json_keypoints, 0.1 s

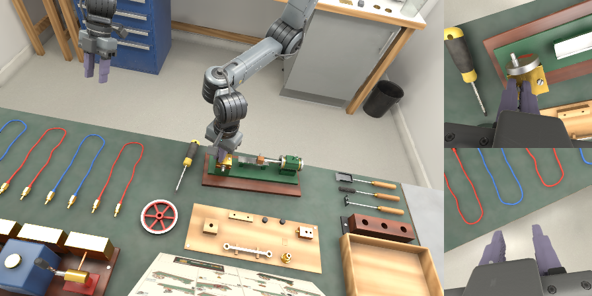R 358 -280 201, 42 0 -91, 0 -100 0, 40. L 381 159 97, 0 0 -100, 19 98 0, 8. Base. Camera 858 270 768, -60 -14 -79, -38 92 13
{"right": {"points": [307.1, -280.0, 309.9, 357.6, -249.9, 201.1, 357.6, -309.7, 201.0]}, "left": {"points": [381.3, 159.1, 217.1, 383.8, 172.4, 97.0, 378.5, 145.2, 97.1]}, "base": [0.0, 0.0, 0.000]}

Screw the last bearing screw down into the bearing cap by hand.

{"right": {"points": [306.9, -280.1, 310.0, 357.4, -250.0, 201.2, 357.4, -309.8, 201.1]}, "left": {"points": [380.5, 158.5, 217.1, 382.4, 168.0, 97.0, 378.3, 148.5, 97.1]}, "base": [-0.1, 0.0, 0.000]}
